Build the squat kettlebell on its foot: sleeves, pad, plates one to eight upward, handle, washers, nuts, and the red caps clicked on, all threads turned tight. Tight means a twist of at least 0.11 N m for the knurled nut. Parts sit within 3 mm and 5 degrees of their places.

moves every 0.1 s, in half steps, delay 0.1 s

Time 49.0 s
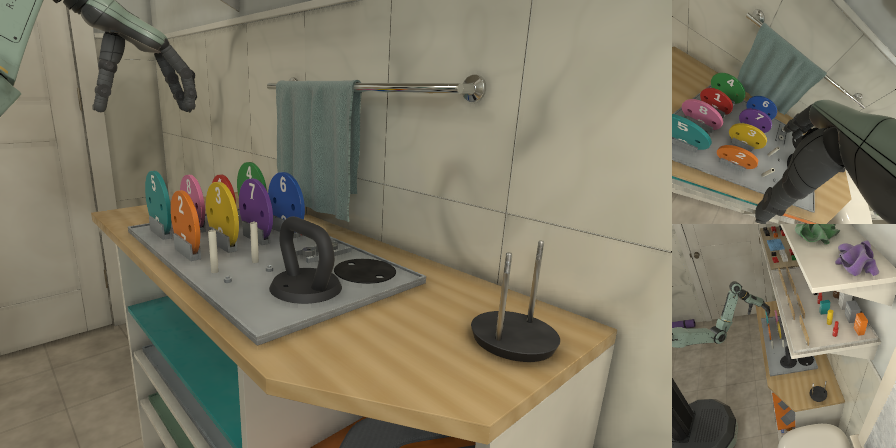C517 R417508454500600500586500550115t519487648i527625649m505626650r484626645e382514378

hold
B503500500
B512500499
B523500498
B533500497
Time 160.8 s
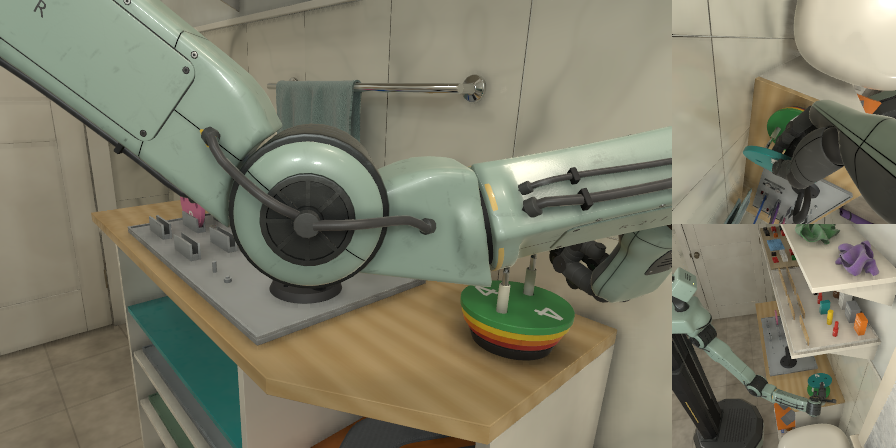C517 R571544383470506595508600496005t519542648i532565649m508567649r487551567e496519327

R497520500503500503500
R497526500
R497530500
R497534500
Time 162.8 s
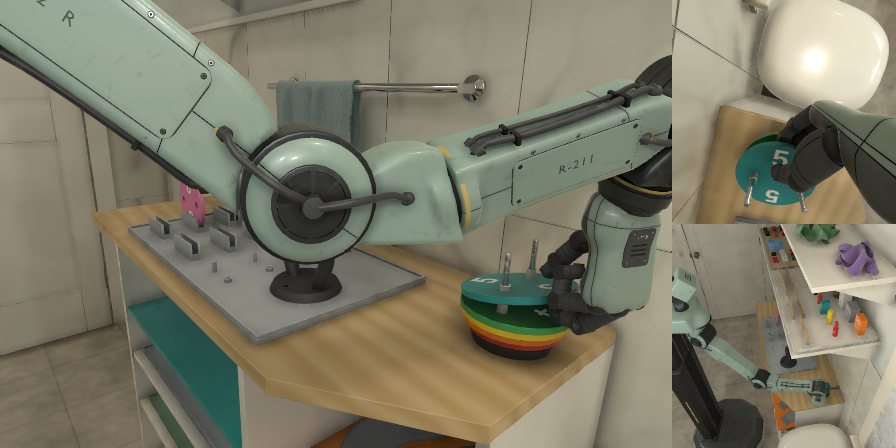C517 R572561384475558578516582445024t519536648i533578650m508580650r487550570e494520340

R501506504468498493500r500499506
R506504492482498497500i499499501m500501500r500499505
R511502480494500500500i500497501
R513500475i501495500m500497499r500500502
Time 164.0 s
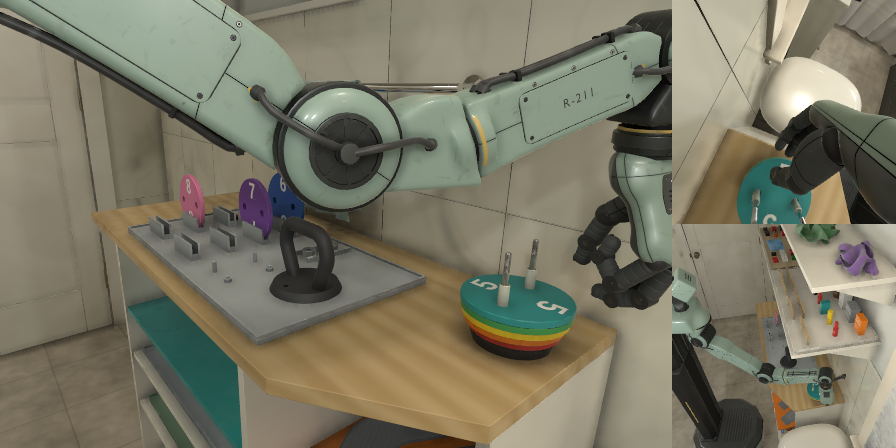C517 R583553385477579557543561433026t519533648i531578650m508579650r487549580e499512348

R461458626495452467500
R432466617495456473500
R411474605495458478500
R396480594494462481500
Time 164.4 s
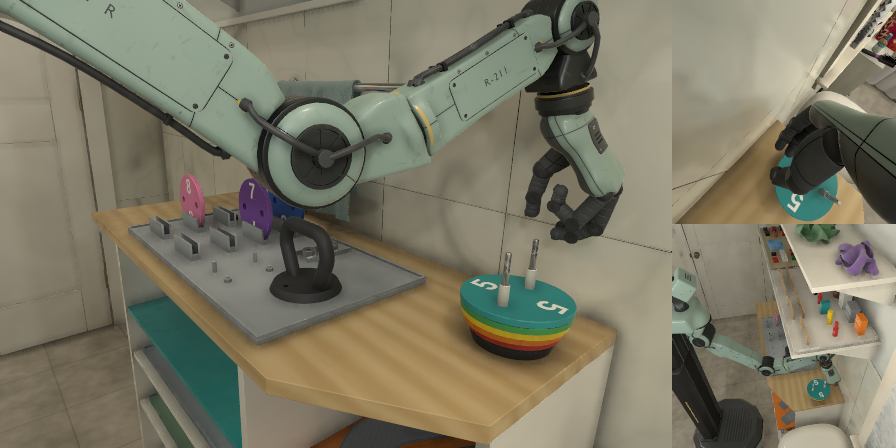C517 R573543414479587544580541456026t519533648i531578650m508579650r487549580e487519364

R387486586494464484500
R381490579494466487500
R379492574495468488500
R378492570495468488500
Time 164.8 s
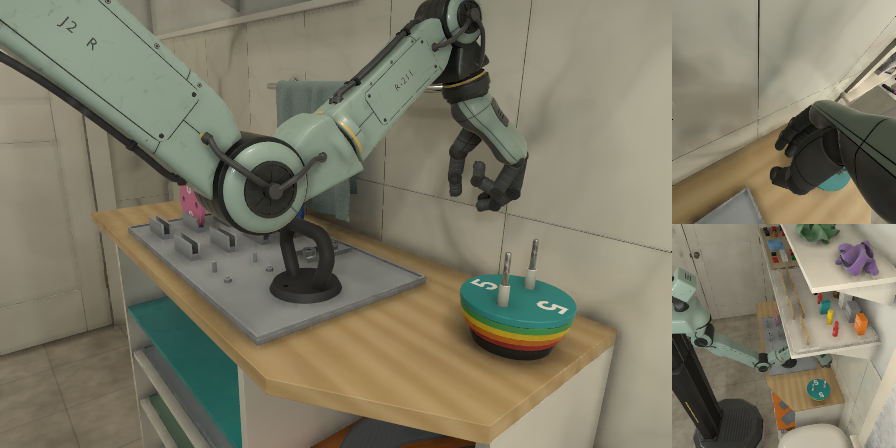C517 R551540430480592535592529475026t519533648i531578650m508579650r487549580e475526370

R376494570497468490500
R377496571500468487500
R378496573502466487500
R381496576504466489500
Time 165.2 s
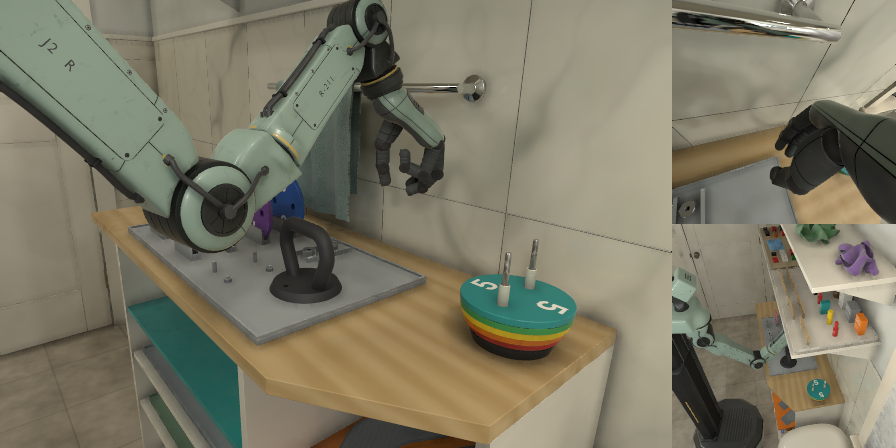C517 R525539446483594528598518498026t519533648i531578650m508579650r487549580e460533375

R386496579505466490500
R393496587509466489500
R401498593511464491500
R411496602513464494500
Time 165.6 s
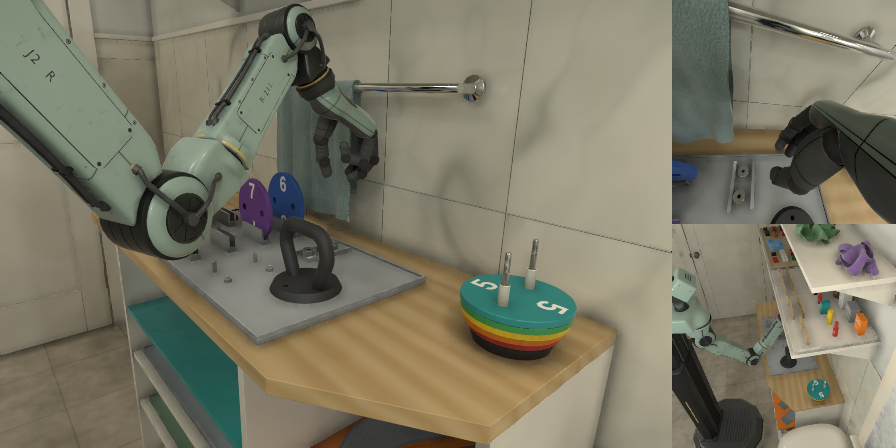C517 R496538466485595528596507528026t519533648i531578650m508579650r487549580e445536379

R422496612516464494500
R432504617517466496500
R442512613517468498500
R458524592514476501500
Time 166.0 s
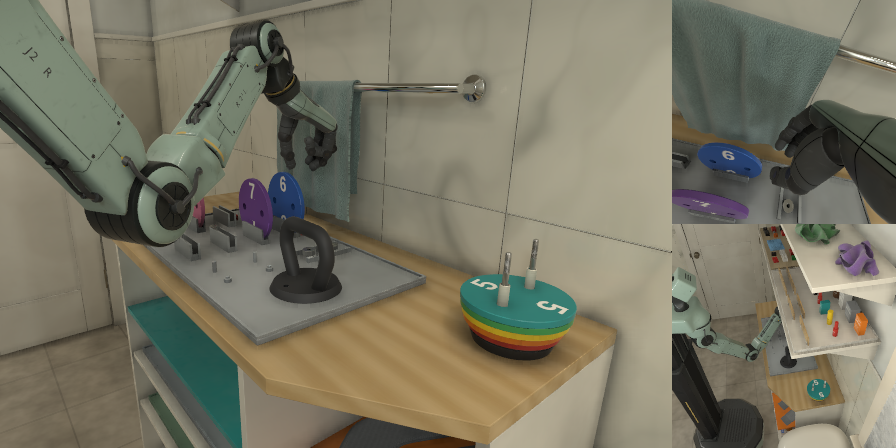C517 R479538491481593532585499553026t519533648i531578650m508578650r487549580e441533386

R474534565510486502500
R490524532507494502500
R499508508
R502500499
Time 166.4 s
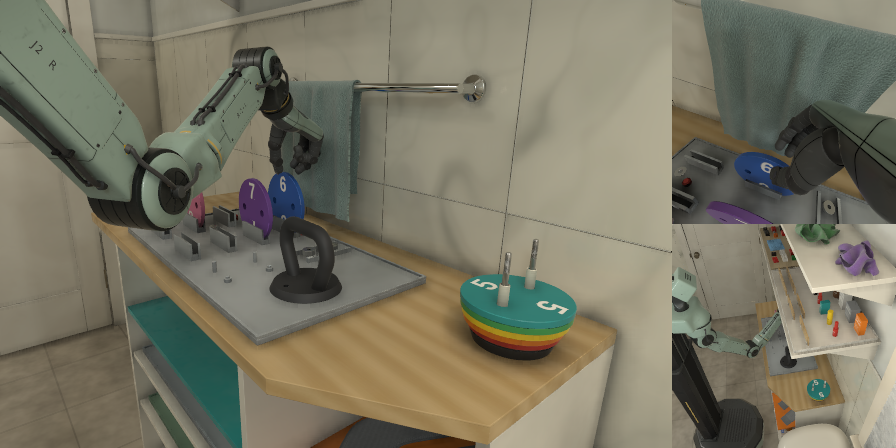C517 R474543503477591535579497561026t519533648i531578650m508578650r487549580e440531389

hold
hold
hold
R503502500
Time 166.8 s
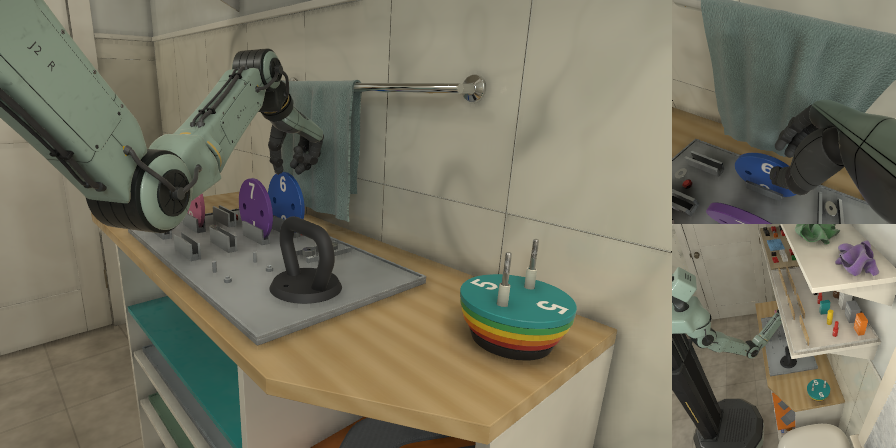C517 R474543503477591536579496561026t519533648i531578650m508578650r487549580e440532388

R503502500
R503502500
hold
hold
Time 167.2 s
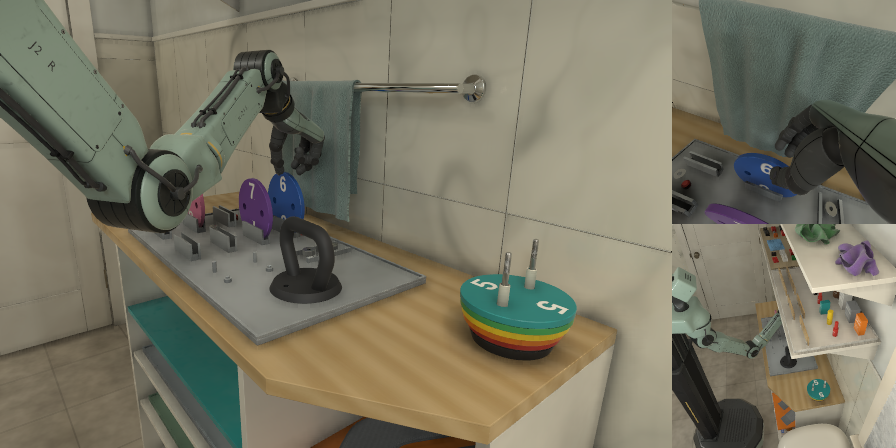C517 R474543503477591536579496561026t519533648i531578650m508578650r487549580e440532388

R498510504i500499500m500499500
R494522508t500503500i500495500m500496500
R492528509t500504500m500495500
R493526511i500495500m500495500
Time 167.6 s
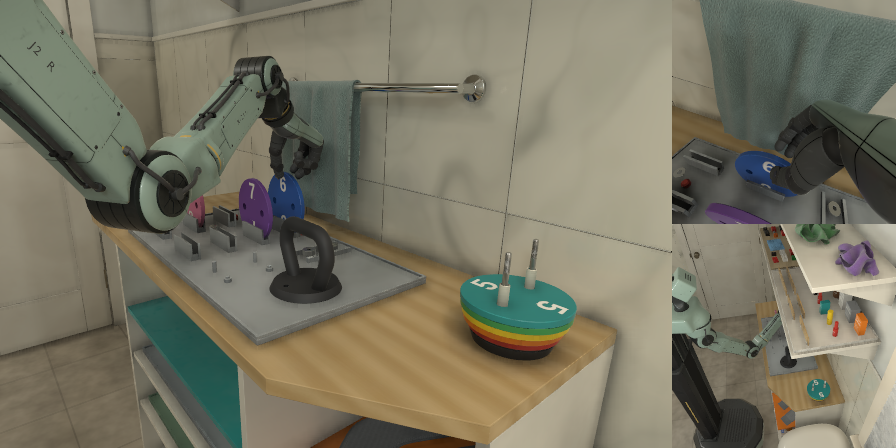C517 R474547505477591536579496561023t520534648i531576650m508576650r487549580e440532388

R495526510t500503500i500495500m500495500
R494524508t500503500i500495500m500495500
R497514505t500503500i500494500m500495500
Rt500504500i500494500m500495500
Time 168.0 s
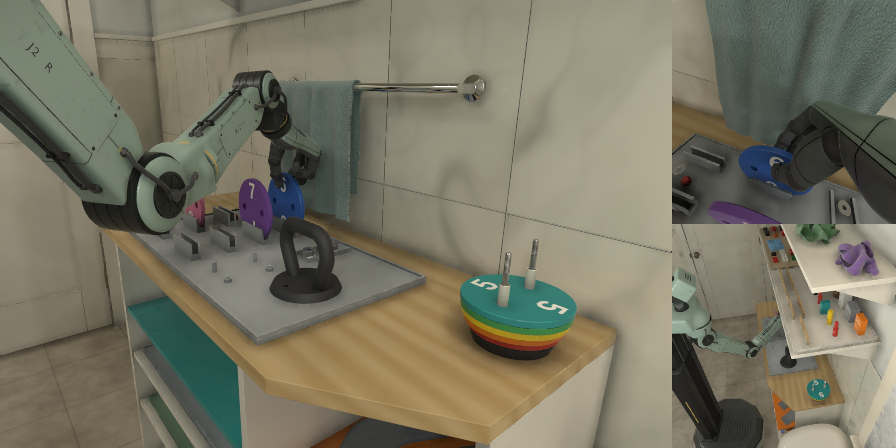C517 R472552507477591536579496561012t520538648i531570650m508570650r487549580e439532388

Ri500494500m500495500
Rt500501501i500499500m500495500
Rt500507498i499496498m500497498r500500499
Rt502521493i498490496m500492495r500500497
Rt504534485i496483492m499486491r500500496
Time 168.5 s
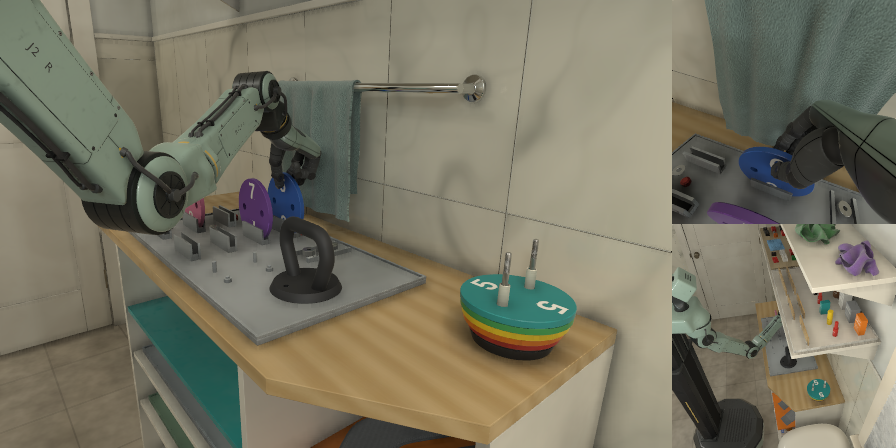C517 R472552507477591536579496561006t520540649i531566650m508566650r487549579e439532388

Rt504535484i496482492m499484491
Rt504535484i496480492m498483491r500500497
R499494498r500500497
R499472498r500500497
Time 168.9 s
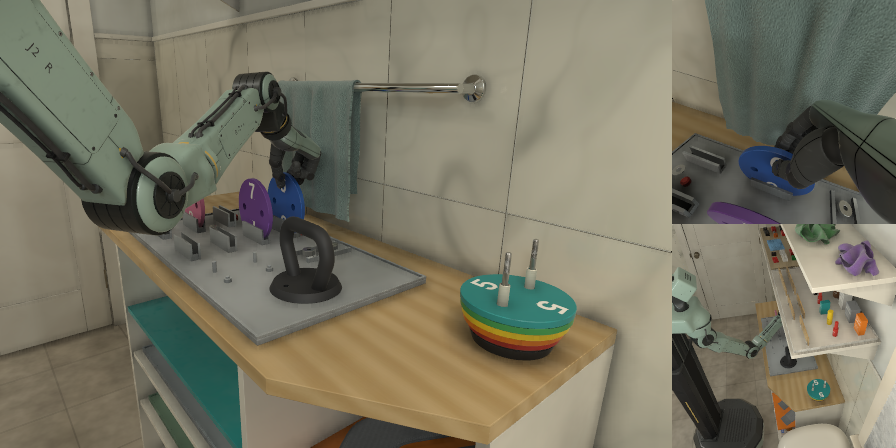C517 R473552507477591536580496561004t520543648i532565650m510565649r487549576e439532388

R500446497500500500500t504536484r500500497
R503424485498504501500r500501497
R509416461495512504500
R524432429489522509500t506537483r500501497
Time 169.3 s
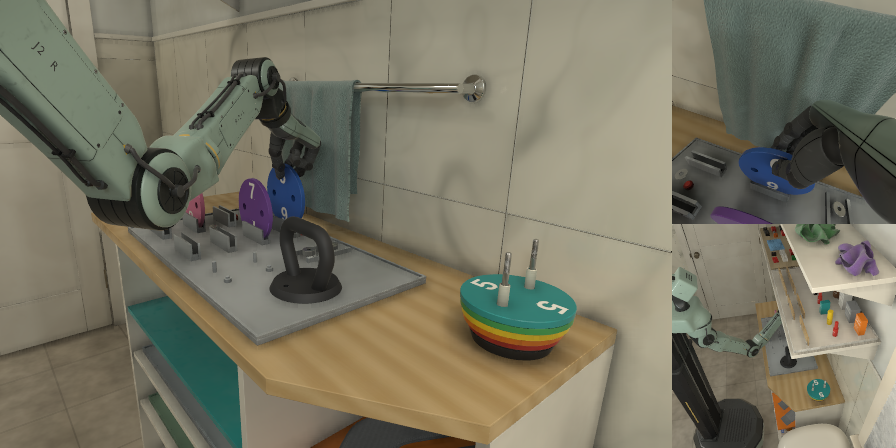C517 R473545506477591535581498559004t519541648i535563650m507565650r487549572e439531389

R540456405483528514500
R554478401482532518500
R565486407484534521500m499482490r500501498
R579494417488534523500
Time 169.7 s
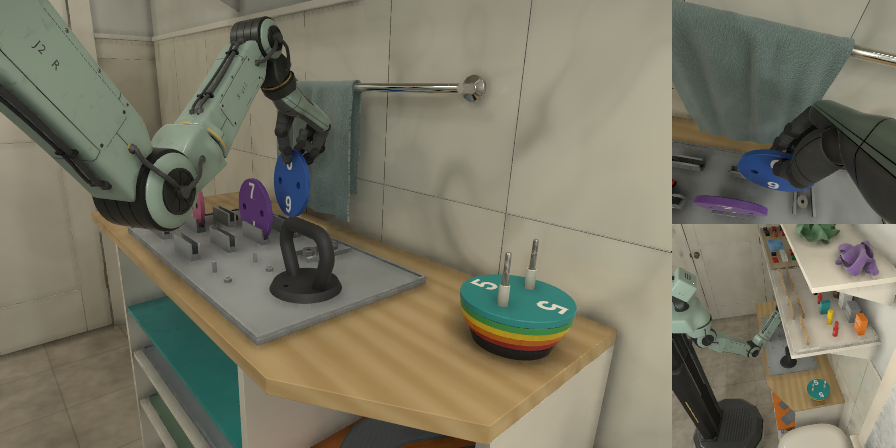C517 R482536485474592531592513538003t518542648i534562650m507566650r487550569e445531387

R591502425491534523500
R601506434492534525500
R607508440495532525500t509537483i492483491r500501500
R609508443500530524500
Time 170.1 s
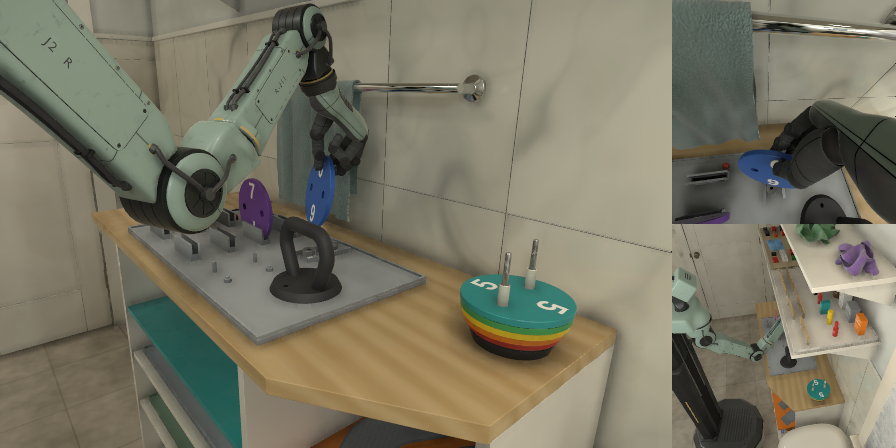C517 R499537471467589533594529515003t518542648i534562650m508566650r487551567e453530384

R608508442502530524500
R605502439507530523500
R601498434511530525500
R598490427512528526500
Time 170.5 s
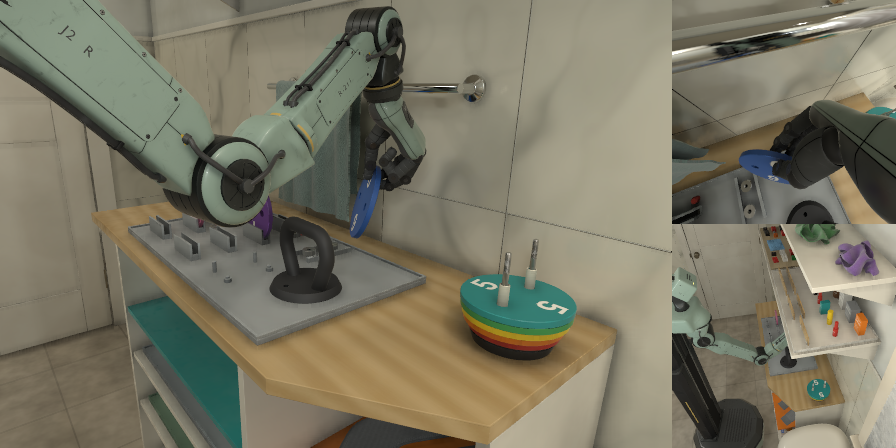C517 R523540459460581543588547494004t518541649i534562649m508566650r487552567e467526379

R591486419514526525500t510538482
R586480413517526525500
R579478408519526526500
R574476405519526526500i491482491
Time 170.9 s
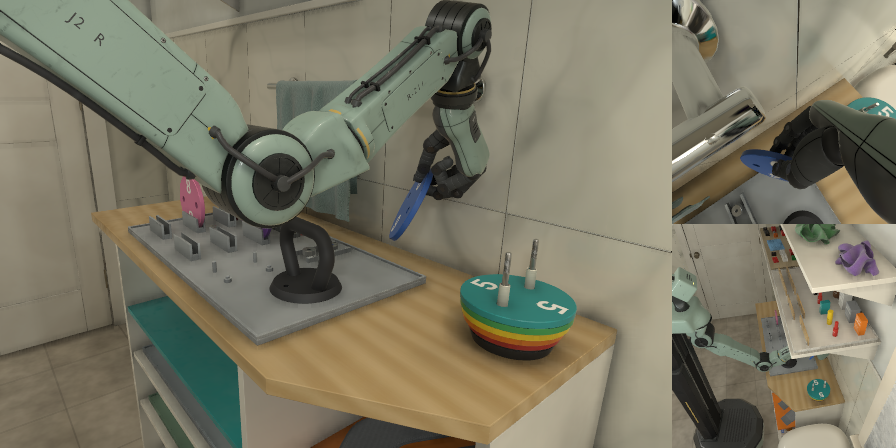C517 R546538441456565562573566483004t519541649i534562649m508566650r487552567e483522365

R570476403521524527500
R568478402521524527500
R563482398521522527500
R556488394523522527500t511539482i490482491
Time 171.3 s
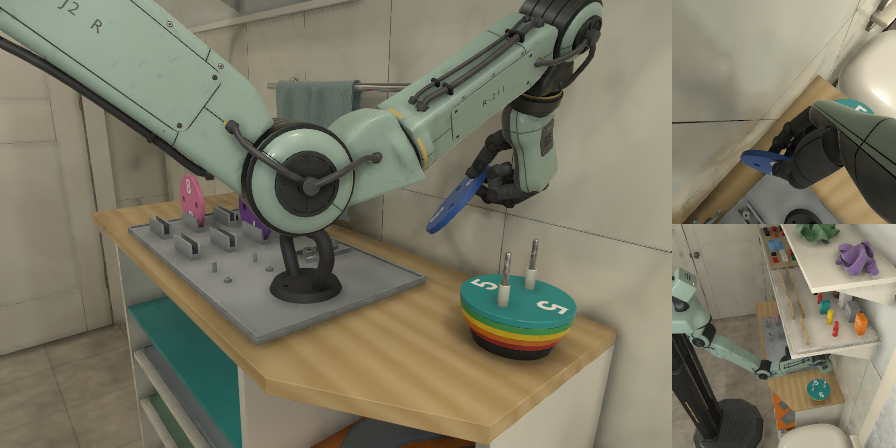C517 R560534423458548577557580481004t519541649i536561649m508566649r487552567e491520354

R548494390525522529500
R533508388526520530500
R517516388528518529500t511539482i497482492m499483491
R502524401525514526500
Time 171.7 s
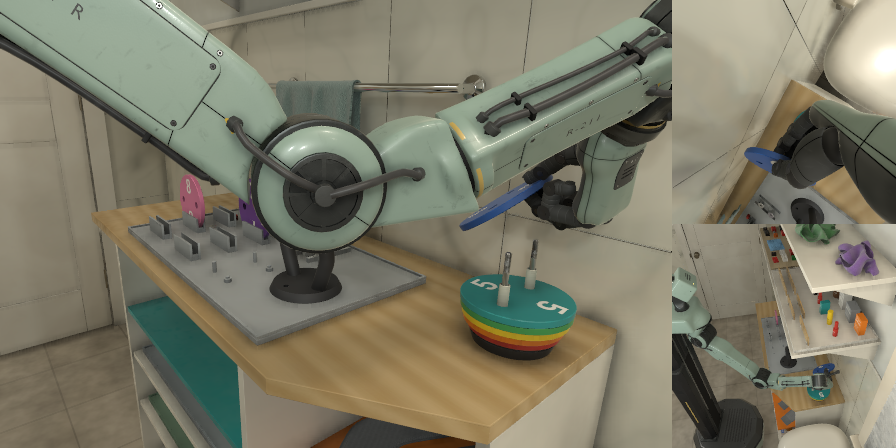C517 R571533400464525590536592489005t519541649i528564650m508565649r487552567e496518338

R492522423520510520500
R490512458512506511500
Rt509538482i494481491
hold
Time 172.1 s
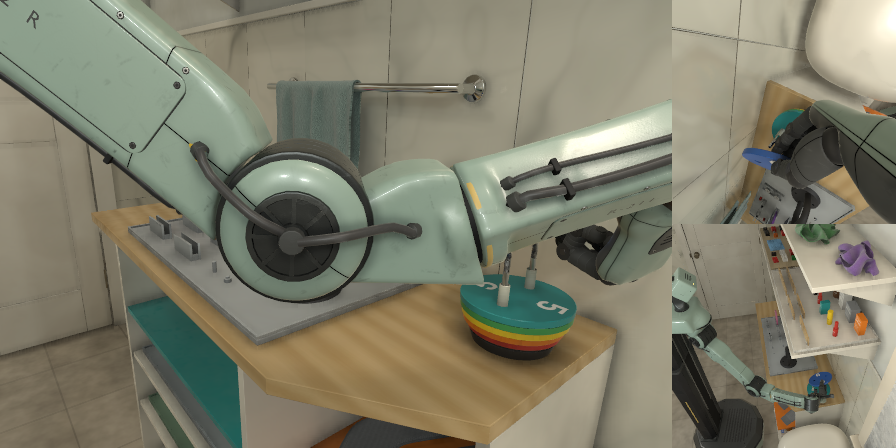C517 R571538383470509595523597498005t521541649i532563650m511567649r487552567e493522327

Ri497482492
R499494498503500503500i504484494
R499494498504500505500
R497502500501502507500i500482492
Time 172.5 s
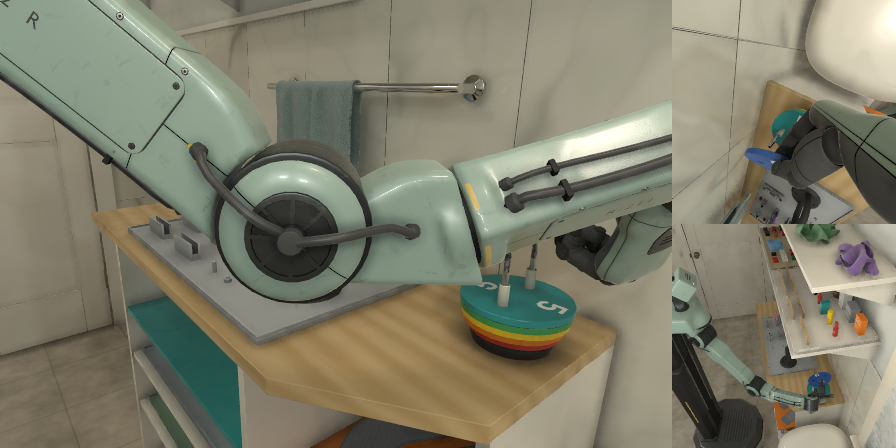C517 R571538383469509595522597498005t521541649i527565650m511567649r487552567e493522327

R497516500493508516500i496480491m495481491
R497524500492508518500
R497524500495504512500
R497524500i491481491m500479489
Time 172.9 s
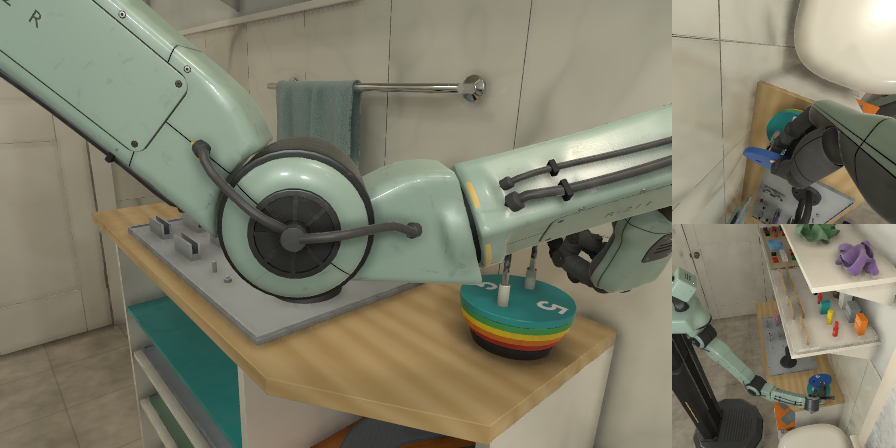C517 R571542383473511596514599492005t521541649i535563650m506568650r487552567e494522328

R497524500
R497528500
R499532498503502500500
R500530497497502500500
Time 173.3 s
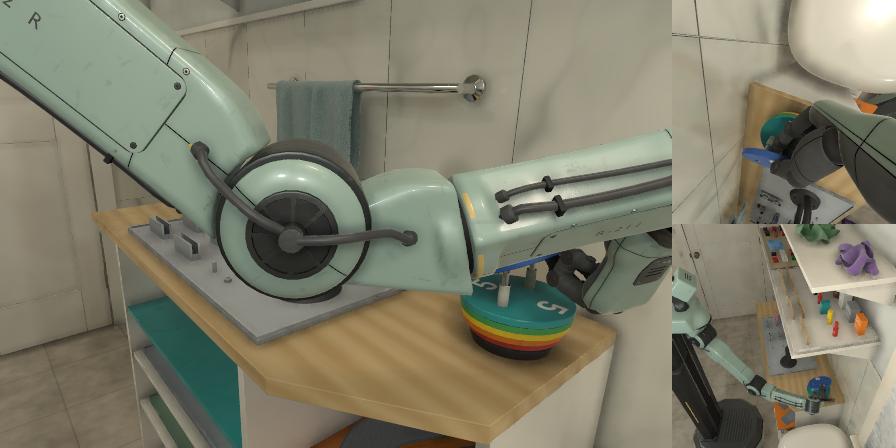C517 R571549383473512595512599491005t522542649i535563650m512568650r487552567e493522328

R500520497486502499500
R499508498476504497500
R499502498470504496500
R499502498469502498500
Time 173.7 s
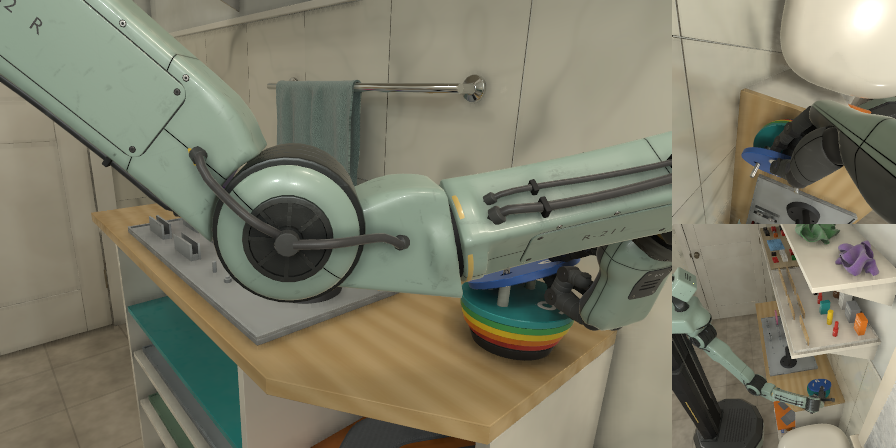C517 R571555383475523594513597480004t523542649i535563650m512566650r487552567e492524330

R500504500473502499500i491479490m494481490
R500508500482502500500
hold
Ri496479490m494480488
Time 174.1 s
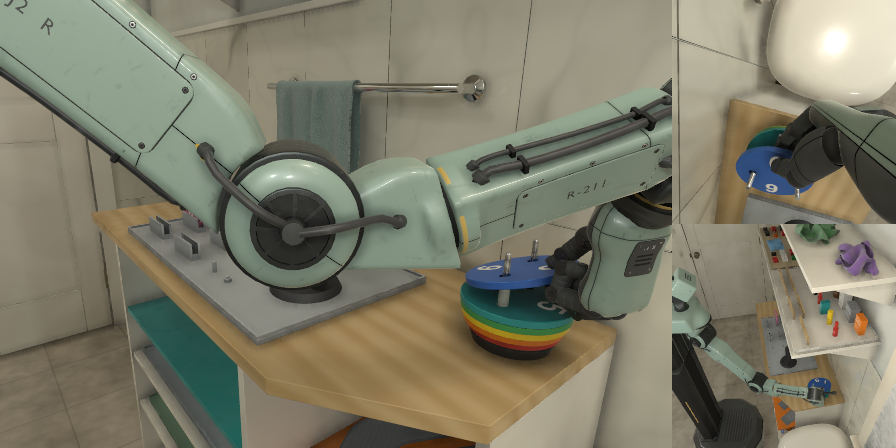C517 R571557383477542588514591461003t523544648i529566651m512567651r487552567e492523334

hold
hold
Rt508534484m498479488
R500500503489500499500t504518494i499489496m500489495
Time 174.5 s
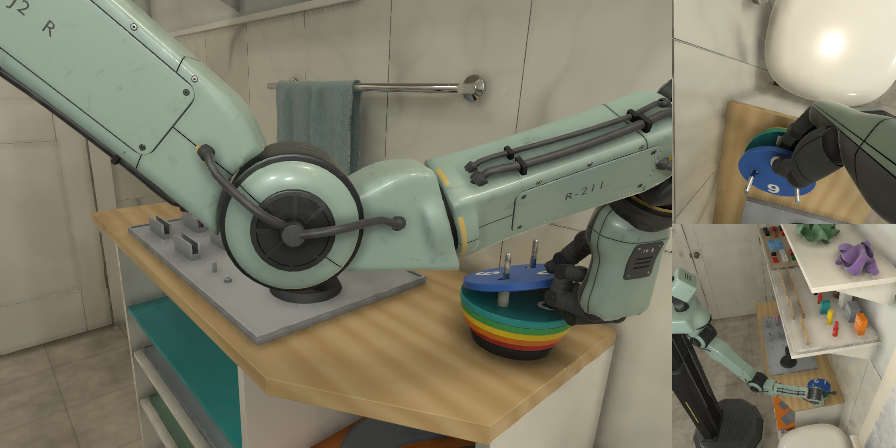C517 R571557383477542588514591461004t521544648i528566651m508567651r487552567e492523334

R502504509475500498500t501500500i501500500m501500500
R500504513466500497500t500499500i500501500
R499504517465500496500m499499499
R497504515465500493500t500498500i499499499m499498498
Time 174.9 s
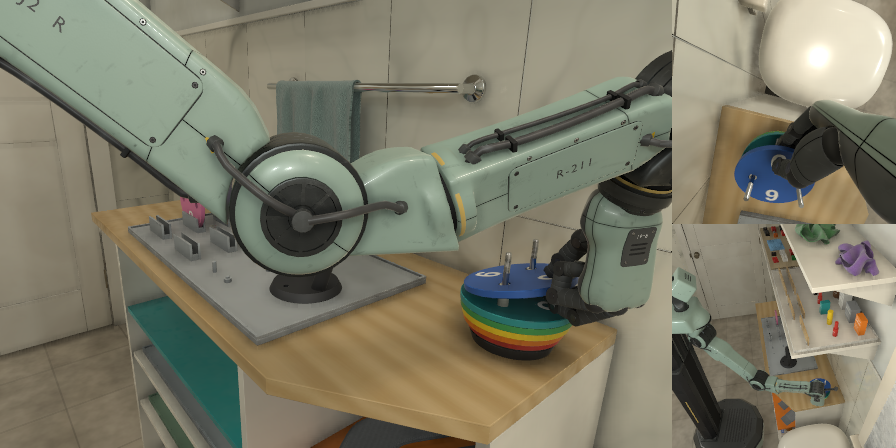C517 R571559383478555580516583447007t521544648i529570652m509571652r487552567e493522339

R499506514466500495500m499499499
R500504513473500497500t501495500i499500499m500502499r500500501
R501502510486500499500t500491500i500506498m500506498r500498505
R503502500496500501500t499488500i501508498m500509497r500497508
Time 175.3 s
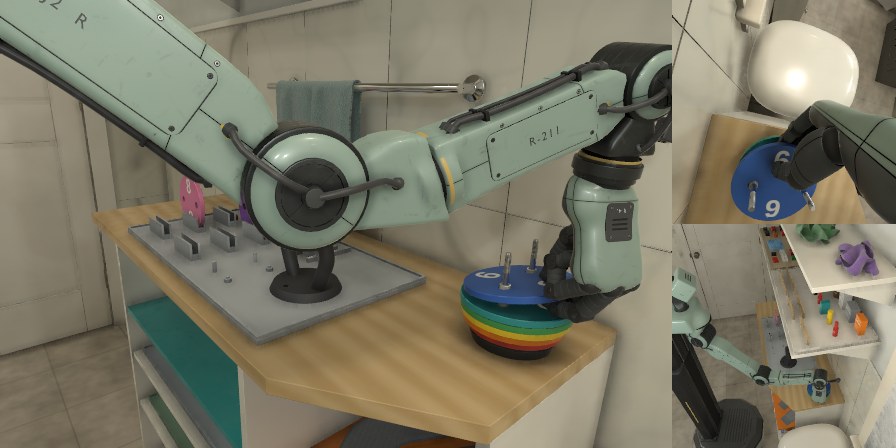C517 R572561385480574565518568429016t521539648i528576652m508573651r487552568e493519347

R508502488t498492501i502505497m500509498r500497508
R513502475t499498501i502502498m500508499r500499506
R515504471t499503501i502498500m500507500r500500504
R517498467r500500503
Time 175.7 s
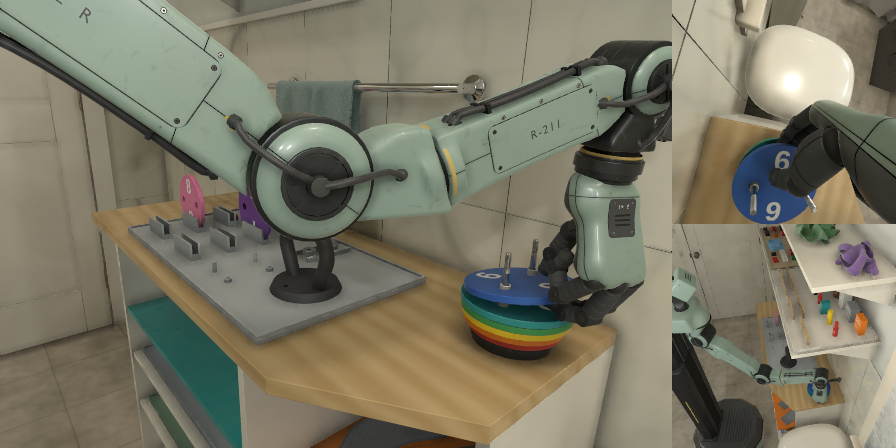C517 R573561383480574564518567428031t520530649i530581649m508580648r487548577e495518346

R520486459i500498501m500503501
R529472475498492494500t500501500m500499501
R539462514496478483500m500496501
R538458560495464473500m500495501
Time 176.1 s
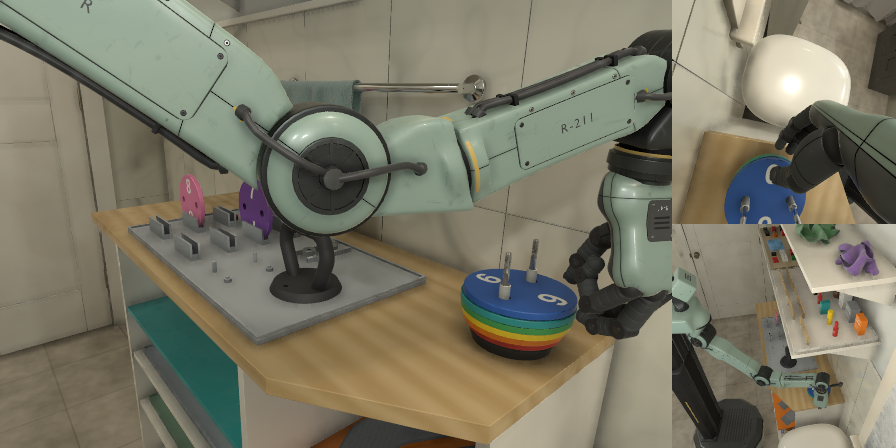C517 R578558376480575563521566428029t519533649i531579650m508584649r487548579e498515344

R527458598494454466500
R504458621494450463500
R474460630496450464500
R445464623495454470500
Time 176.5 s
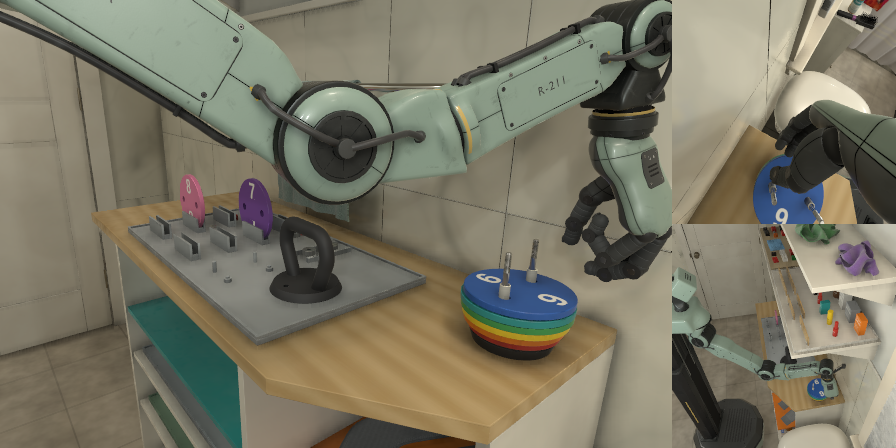C517 R584549395479582553558554439027t519533649i531579650m508579650r487548579e497512354

R422470615495458475500
R404476603493462480500
R392482595493464485500
R386484588494466487500
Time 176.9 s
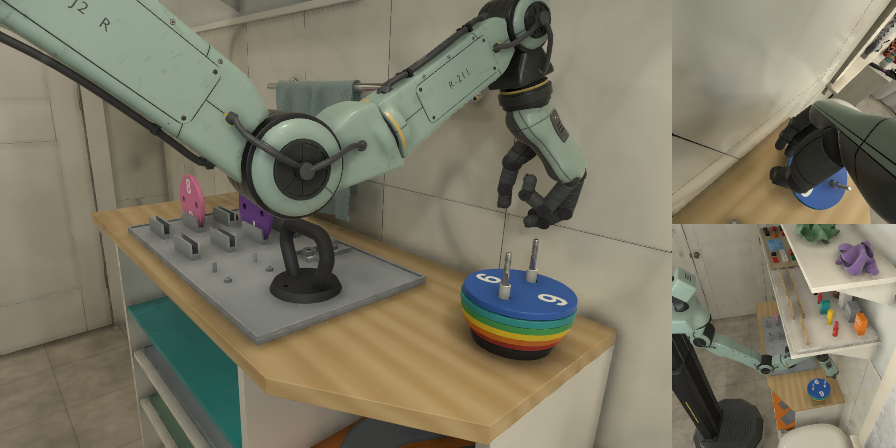C517 R568542420480589542584537460027t519533649i531579650m508579650r487548579e485520365

R383486582492468488500
R381490579494468490500
R381492579494468490500
R381494579495466488500
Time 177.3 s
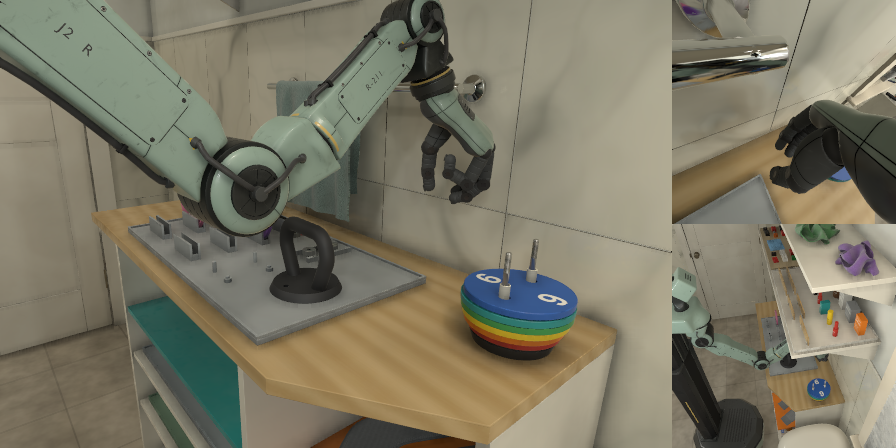C517 R542539438481593532595526481026t519533649i531579650m508579650r487548579e470527374

R382494580497466490500
R380498582499464490500
R382498580501464489500
R382500578504464489500
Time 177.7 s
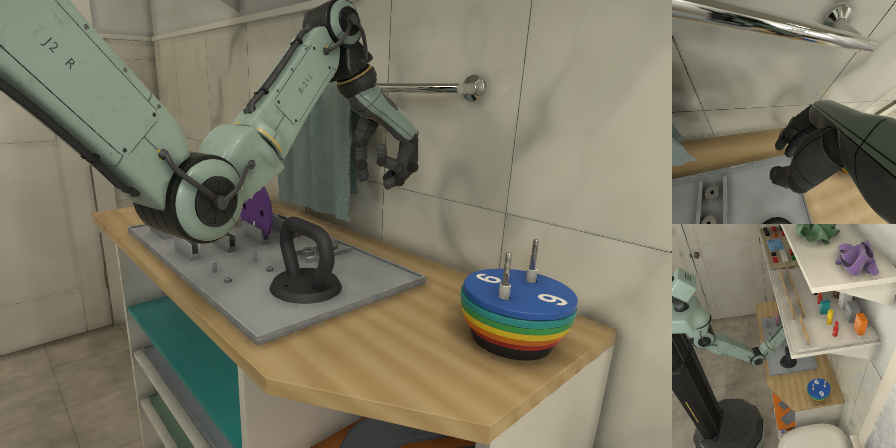C517 R512538458484596523598515510026t519533649i531579650m508579650r487548579e452532381

R382500575508462491500
R381502573509462492500
R381504573509464492500
R381506573512466492500
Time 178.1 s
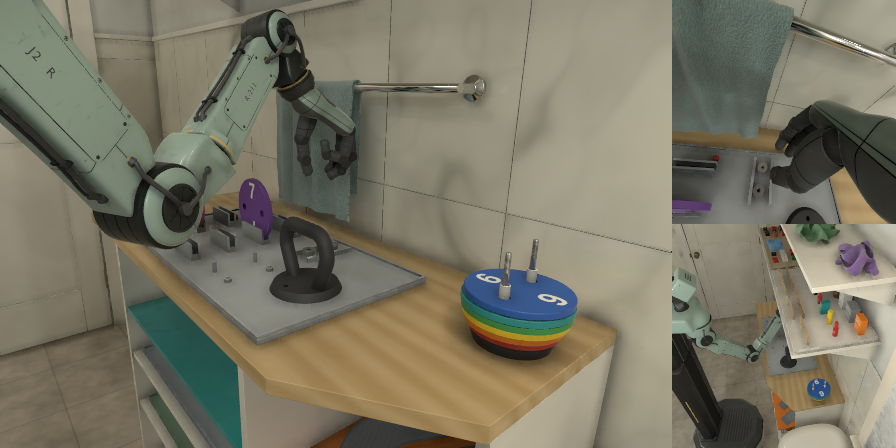C517 R489538472485596523594507534026t519533649i531579650m508579650r487548579e443535382

R383510569515466495500
R398518559513470497500
R424528547511480498500
R454526532508488501500
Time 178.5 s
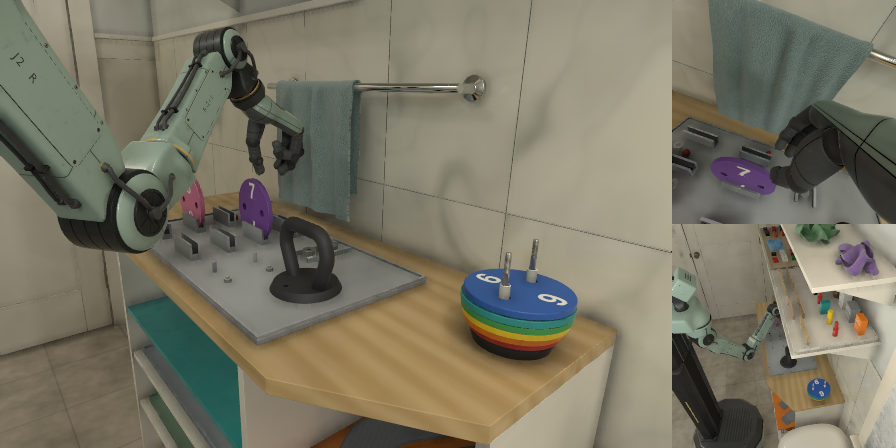C517 R464541488484595527582498557026t519533649i531579650m508579650r487548579e433537383

R482514513
hold
hold
hold
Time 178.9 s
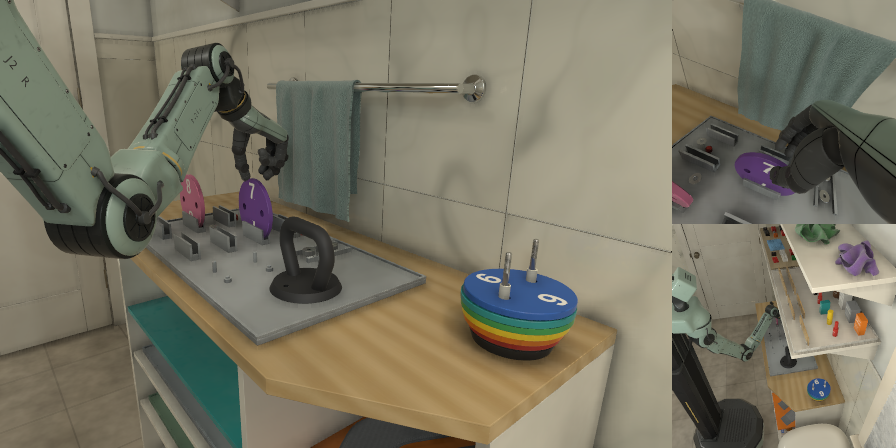C517 R458544492483594529579496561026t519533649i531579650m508579650r487548579e430538382

R501512504t500504500i500497501m500496500
R498524507t500505500i500496501m500494500
R497528508t500505500i500495500
R497526508t500505500i500493500m500494500
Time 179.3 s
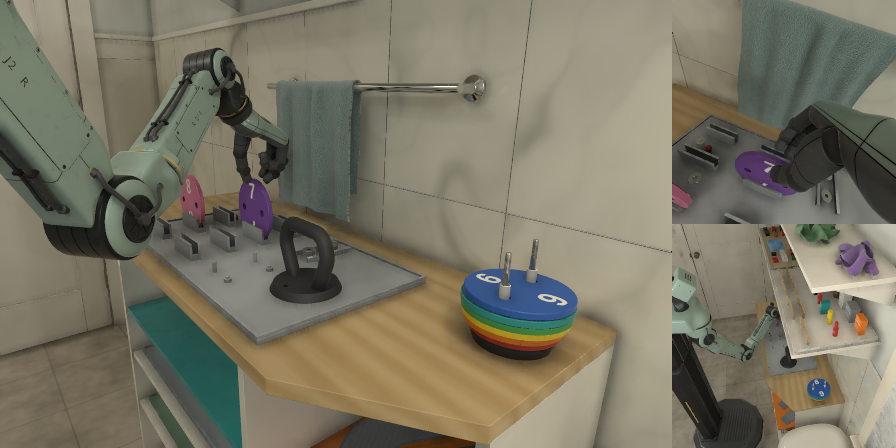C517 R457548493482594529579496561019t519537649i531576651m508574650r487548579e430539381

R495528507501500502500t500505500i500493500m500494500
R495526507t500505500i500494500m500494500
R498516504t500505499i500493499m500494499
Rt500500499i500493499m500499499
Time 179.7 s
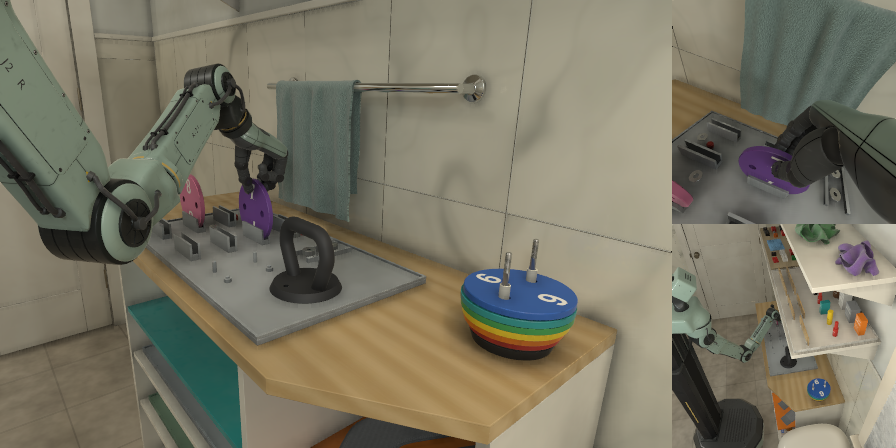C517 R457553495482594530579496561008t519541649i531569651m508569651r487548579e430539380

Rt501509497i499495498m500496498
Rt502524492i498491496m499490495r500500497
Rt504537485i496485493m499484492r500500496
Rt505538483i496482492m499483491
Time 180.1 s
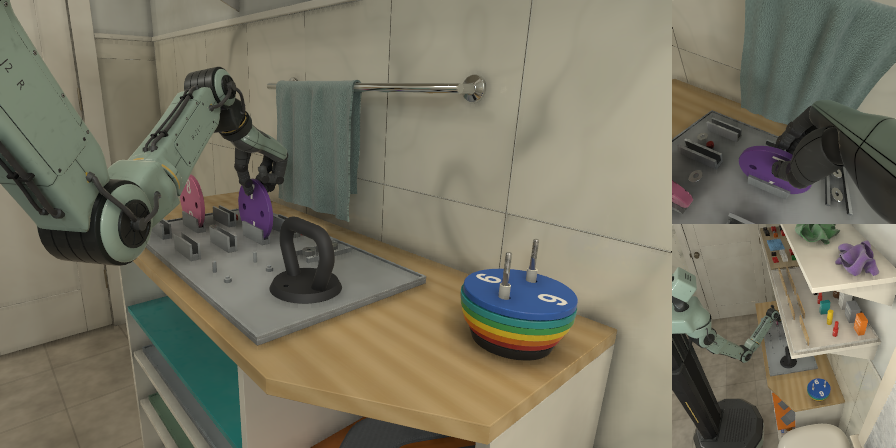C517 R457553495482594530579496561005t520542649i531566650m508567650r487548579e430539380

Rm498482491r500500497
R500500500r500500497
Rr500500497
R500496500r500501497
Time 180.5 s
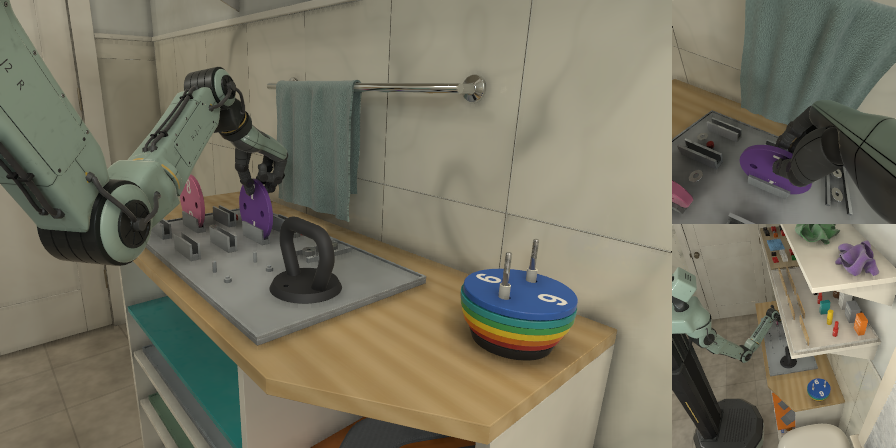C517 R456553495482594530579496561004t519544648i530567650m503566650r487548574e430539380

R500474500r500501497
R502448499498502501500
R515426493498504501500t505537483m506482490r500501497
R531418481495508504500
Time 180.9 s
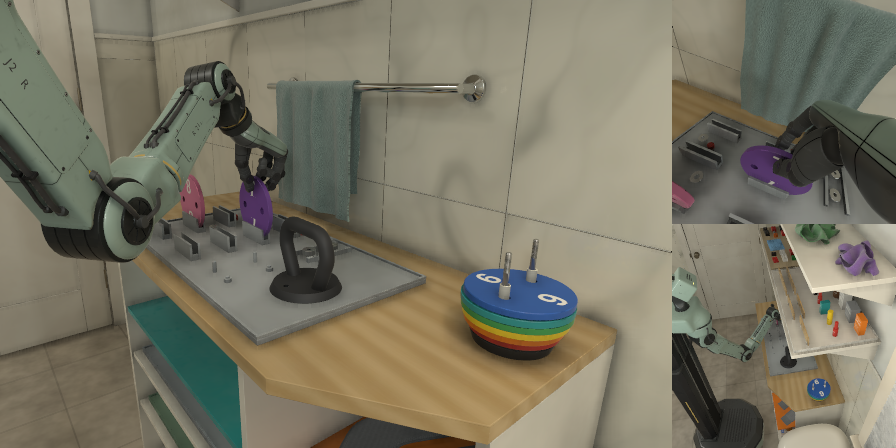C517 R457550495481594529579497561004t518544649i530566650m501566650r487549570e430538382

R562434462491516508500
R590456452488524513500t504537483i496481492r500502499
R605476444486526517500
R606482443486526517500
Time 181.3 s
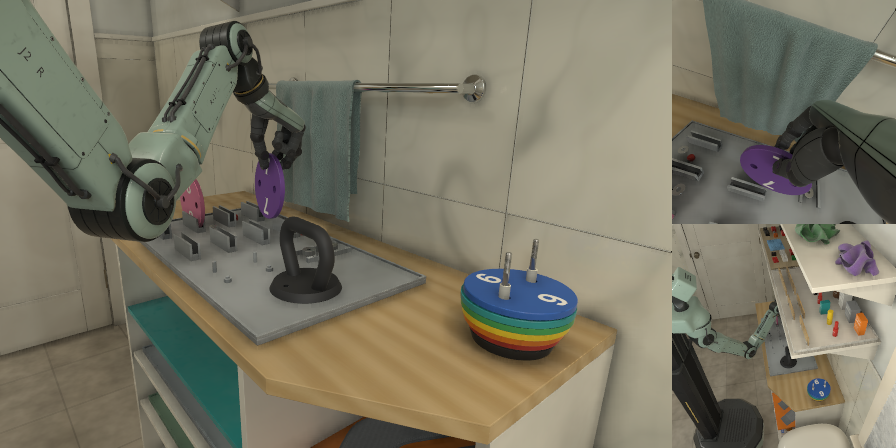C517 R469538488479594526586505551004t519544649i530567650m502566650r487551568e437533387

R606488443490528516500
R605492441493528519500
R605500441496526520500
R605502441497526518500
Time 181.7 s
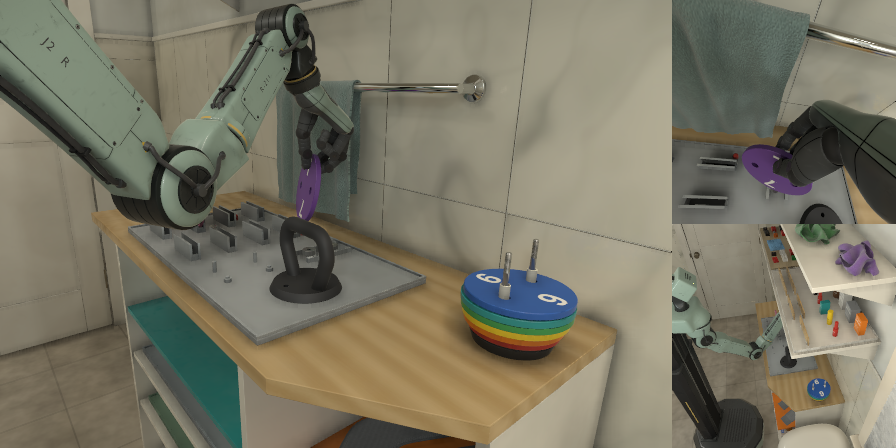C517 R492537475471593524593521531004t519544649i529567650m502566650r487552568e450529387

R604506440498528520500t503536483i498480491
R604504437503528521500
R601506434504526523500
R599502431504524523500
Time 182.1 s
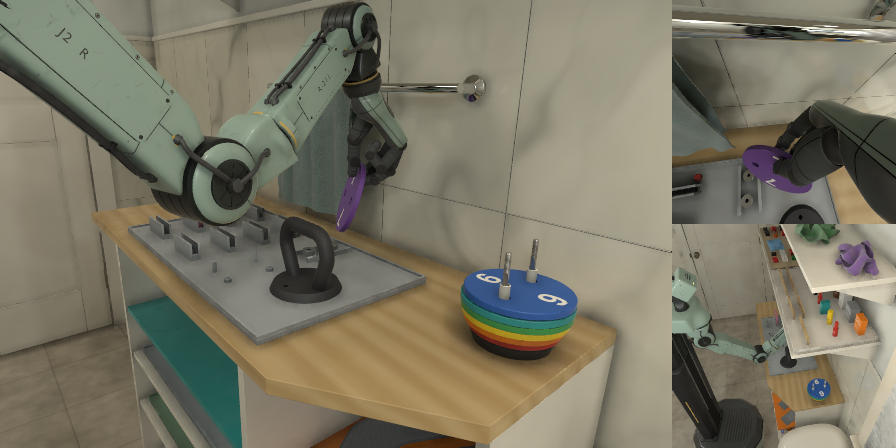C517 R518539461461586532592538510004t519543649i530566650m502566650r487552568e467526380

R596500428507524523500
R594496425508522525500
R593492421509522526500t502537482m504481489
R590488418511522528500
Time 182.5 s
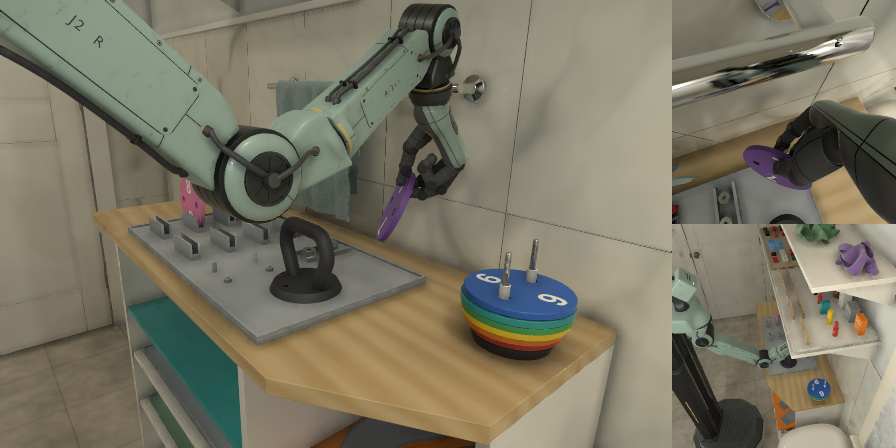C517 R536540448453578542585553498004t518543649i530566650m502566650r487552568e477522373

R586486416512522529500
R582484414513522531500m501482491
R576482414513524531500
R569480414515524532500
